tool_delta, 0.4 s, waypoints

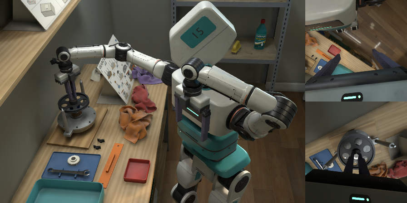R -475 1111 1526, 0 100 0, 64 0 77, 16. L 107 883 989, 0 100 0, 60 0 -80, 128. Base. Camera 1330, -3 61 80, 100 4 0

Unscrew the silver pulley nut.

R501501500500500499511 L500500500 B500500500
